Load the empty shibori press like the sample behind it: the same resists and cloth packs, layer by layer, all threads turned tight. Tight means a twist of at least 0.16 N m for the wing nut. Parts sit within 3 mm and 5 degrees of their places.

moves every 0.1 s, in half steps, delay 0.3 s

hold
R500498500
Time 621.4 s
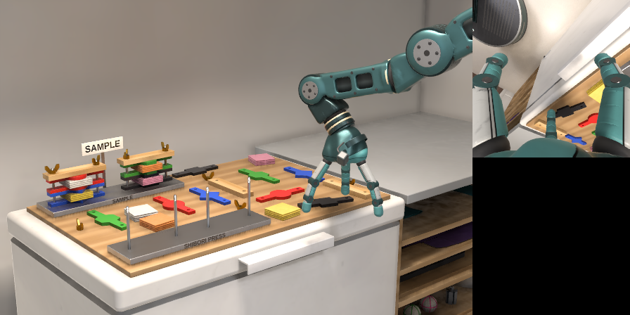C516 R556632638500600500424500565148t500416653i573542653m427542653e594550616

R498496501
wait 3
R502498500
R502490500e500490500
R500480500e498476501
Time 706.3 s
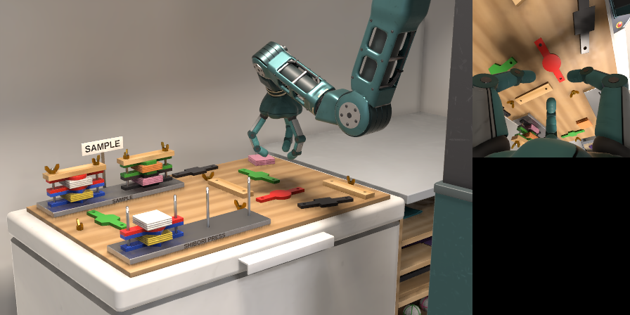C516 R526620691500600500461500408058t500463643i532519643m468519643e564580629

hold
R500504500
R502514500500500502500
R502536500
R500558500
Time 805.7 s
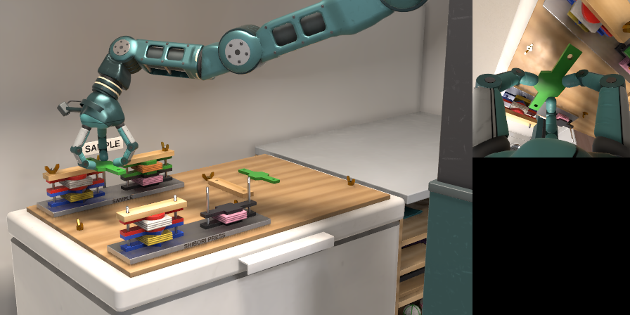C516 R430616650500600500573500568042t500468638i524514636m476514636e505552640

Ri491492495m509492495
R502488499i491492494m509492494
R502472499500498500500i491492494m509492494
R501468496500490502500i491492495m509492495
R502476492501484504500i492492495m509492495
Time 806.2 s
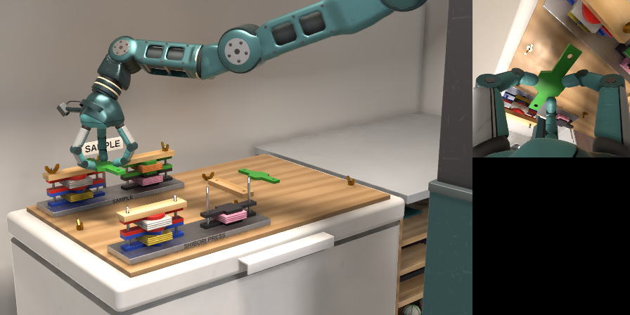C516 R429616650500600500573500568042t500468638i524514636m476514636e505552640

R504486484503472507500i492492495m508492495
R506494477502460509500i492492495m508492494
R505496468503446515500t500513493i492492495m508492494
R505496462505436522500i492492495m508492495
R504496458506428528500i492492495m508492495
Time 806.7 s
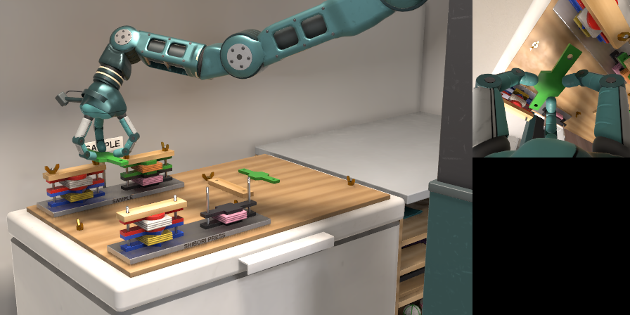C516 R430610647495600501558502581042t500468638i524514636m476514636e506555639

R502492457507424532500i492492495m508492495
R500492459508424535500i492492495m508492495
R499492461512426538500i492491495m508492495
R502492466515430539500i492491495m508492495
R503494472519432540500i492491495m508491494
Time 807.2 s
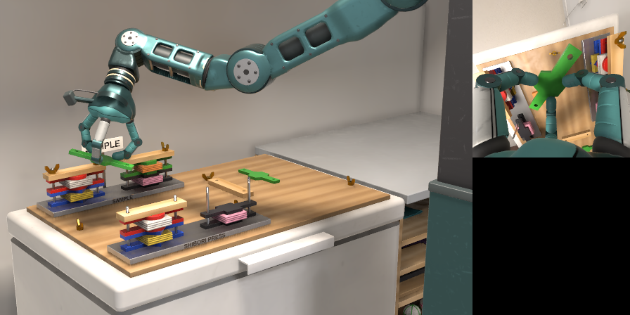C516 R430608637472596497504504600042t500468638i524514636m476514636e509561637

R500496482524438539500t500513492i492491495m508491494
R496496489528442539500i492491495m508491494
R492496498534448539500i492491495m508491494
R492496506540450538500i493491495m508491495
R496498516545452535500i493491495m508491495
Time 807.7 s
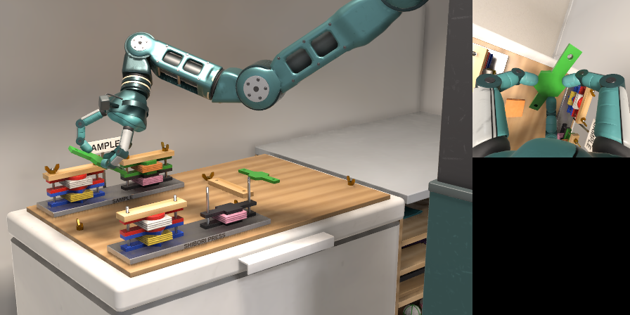C516 R429606629443581487445474579042t500468638i524514636m476514636e514570633

R503502521550454530500i493491495m507491495
R512504528554454523500i493491495m507491494
R519504531557454518500i493491495m507491494
R527506535559456512500i493491495m507491495
R534508539561456504500i493491495m507491495
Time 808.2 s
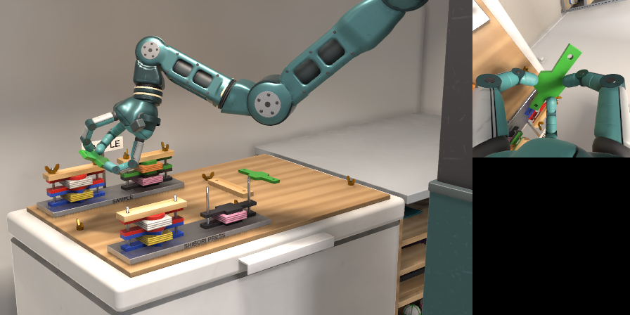C516 R428606633427567488434435537042t500468638i524514636m476514636e518576631

R540506538560456498500i493491495m507491495
R547504538560458492500i493491495m507491495
R553504535557460487500i493491495m507491495
R560504533552460481500i493491495m507491495
R566504526546458478500i493491495m507491495
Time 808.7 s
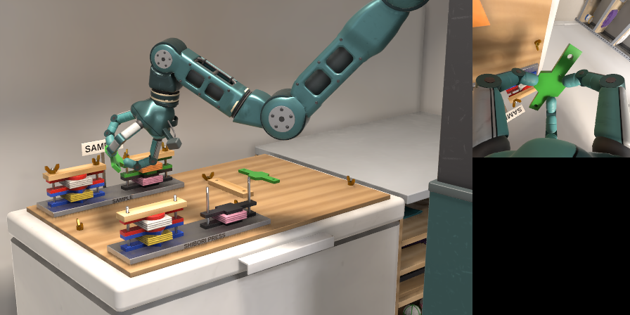C516 R437608643427568493436429471042t500468638i524514636m476514636e525583628

R569502521543458475500i493491495m507491495
R569502512538458472500i494491495m507491495
R568502506534456471500i494491495m507491495
R568502498529452472500i494491496m506491495
R565502493525448471500i494491496m506491495
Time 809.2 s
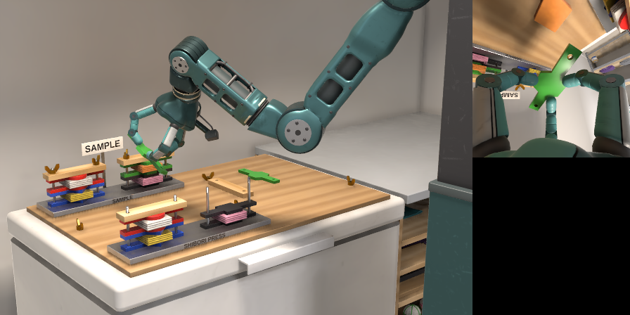C516 R456609651444583501449467421042t500468638i524514636m476514636e534590624

R563502486521446470500i494491496m506491496
R564502480517442471500i494491496m506491496
R565502476513438470500i494491496m506491496
R564502474511436470500i494491496m506491496
R560502471511436472500i494491496m506491496
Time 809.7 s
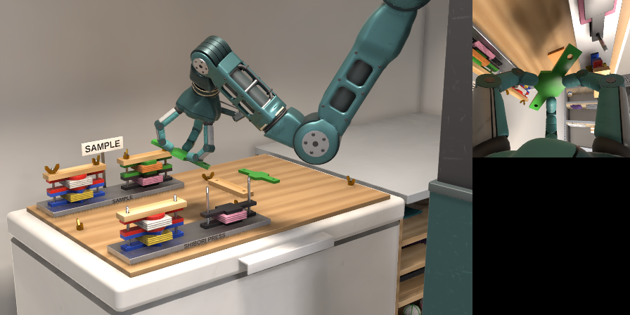C516 R472609649465594500483494402042t500468638i524514636m476514636e540594622

R558502473510438474500i494491496m506491496
R553500478507444477500i494491495m506491495
R543500483507452481500i494491495m506491495
R534502487505462487500i494491495m506491495
R523506491502474490500i495491496m506491496
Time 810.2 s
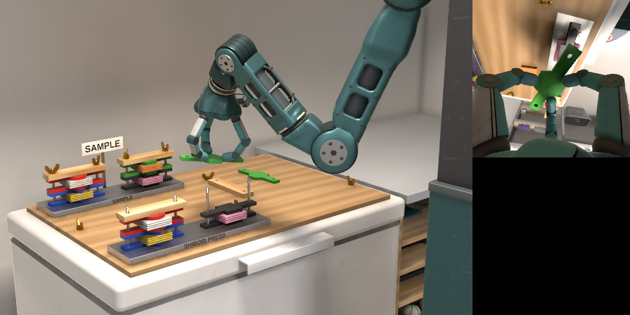C516 R490610641492600498542502409042t500468638i524514637m476514637e550598619

R514522495501484494500i495491496m506491496
R506542499i495490496m506491496
R504546501500498500500i495491496m505490496
R502534500i495491496m505490496
R500518500500500500500t500513491i495491496m505490495
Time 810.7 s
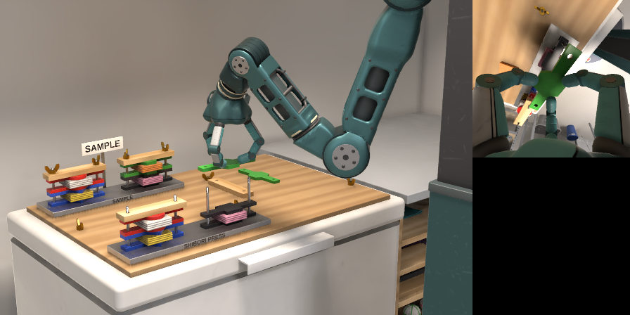C516 R496613639500600500561500421042t500468638i524514637m476514637e554599618

Ri495491496m505490495
Ri495491496m505490496
Ri495491496m505490495
R500500500i495491496m505490496
R500502500i495491496m505490496
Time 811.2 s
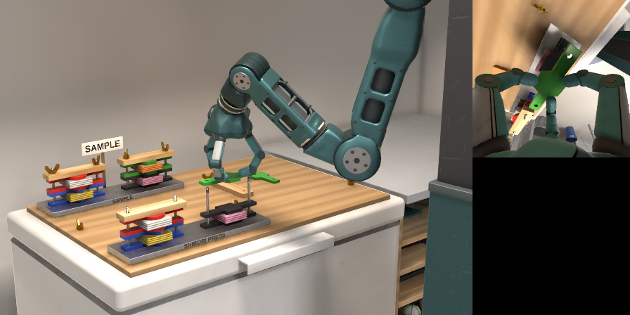C516 R496619639500600500561500421042t500468637i524514637m476514637e559601617

R502504499i495491496m505490496
R502506499i495491495m505490495
R500508500i495491495m505490495
R500512500t500513493i495491496m505490495
R500512500i495491496m505490495
R500512500i495491496m505490495
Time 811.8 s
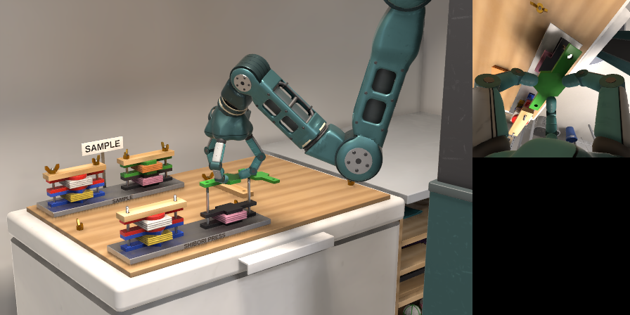C516 R496621639500600500561500421042t500468637i524514636m476514637e560601617

R500510500i495491496m505490495
R500512500i495491496m505490495
R500512500i495491496m505490495
R500508500i495490496m505490495
Ri495491496m505490495
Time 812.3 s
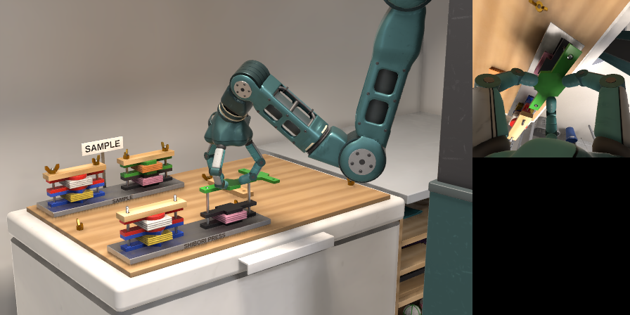C516 R496624639500600500561500421042t500468637i524514636m476514636e562601617

Ri495491497m505490496
Ri495491497m505490496
R498500500i495491497m505490496
R500500500i495491497m505490496
Ri495491496m505490495
Ri495490496m505490495
Ri495490496m505490495
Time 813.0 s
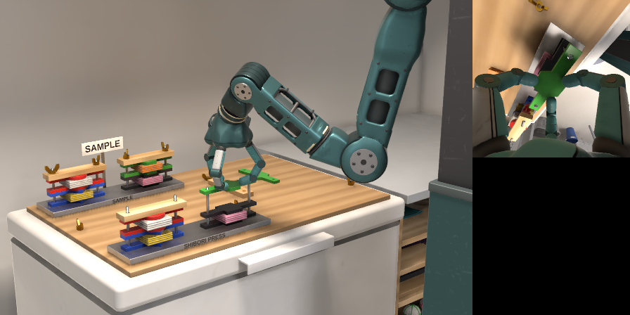C516 R496624639500600500561500421042t500468637i524514636m476514636e562602617

Ri495490496m505490495
Ri495490496m505490495
R500502502i495490496m505490495
R498502501i495490496m505490495
Ri495490496m505490495
R498500500i495490496m505490495
R500500498i495490496m505490495
R501500496i495490496m505490495
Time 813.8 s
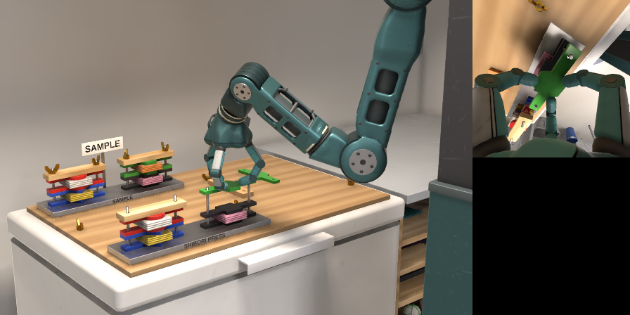C516 R496624639500600500561500421042t500468637i524514636m476514636e562601617

R502500499i495490496m505490496
R502500500i495490496m505490496
R501500502i495490496m505490496
R500500502i495490496m505490495
R498500501i495490496m505490495
Ri495490496m505490495
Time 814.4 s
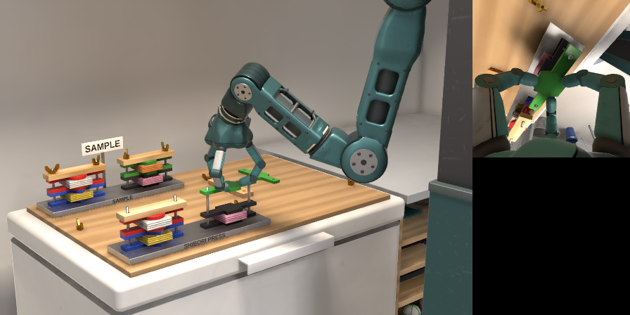C516 R496625639500600500561500421042t500468637i524514636m476514636e563602617

R498502500i495490496m505490496
R500504498i495490496m505490496
R500506498i495490496m505490496
Ri495490496m505490495
R500502500i495490496m505490495
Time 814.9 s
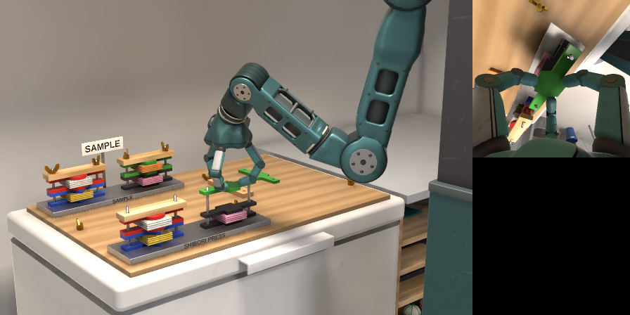C516 R496625639500600500561500421042t500468637i524514636m476514636e562602617

Ri495490496m505490495
Ri495490496m505490496
Ri495490496m505490496
Ri495490496m505490496
Ri495490496m505490495
R500506500i495490496m505490495
R500516500i495490496m505490495
R500530500i495490496m505490496
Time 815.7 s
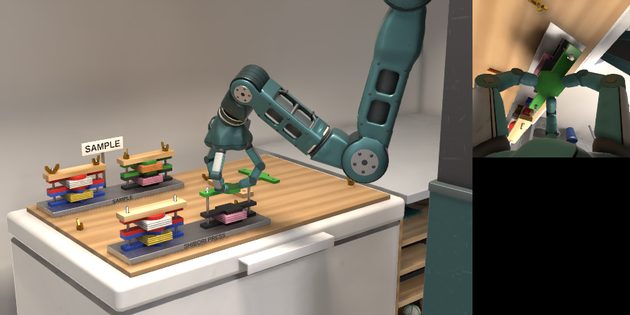C516 R496626639500600500561500421042t500468637i524514636m476514636e563602617

R500542500i495490496m505490496
R500542500i495490496m505490496
R500528500i495490496m505490495
R500514500i495490496m505490495
Ri495490496m505490495
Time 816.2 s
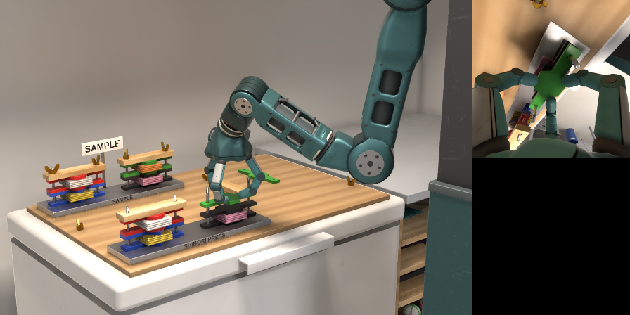C516 R496633639500600500561500421042t500468637i524514636m476514636e566602616

Ri495490496m505490496
Ri495490496m505490495
Ri495490496m505490495
Rt500507496i497495498m503495498
Rt500500501i499500500m501500500
R500500500t500499501i501500500m499500500
Rt500498503i502501500m498501500
Rt500498503i503502500m497502500
Rt500497505i503502501m497502501
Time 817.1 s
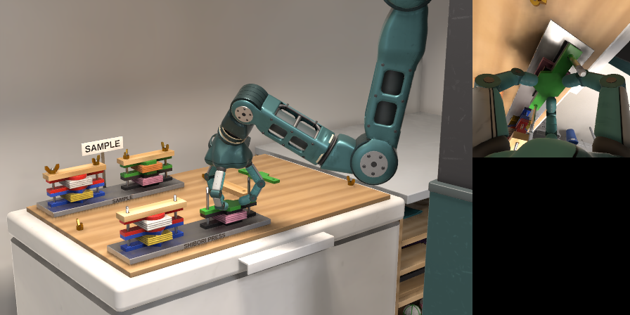C516 R496635639500600500561500421042t500468637i524514636m476514636e567602616

Rt500492511i507504510m493504510
Rt500488512i512507516m488507516
Rt500487508i511506512m489506512
Rt500493503i510506507m490506507
Rt500495501
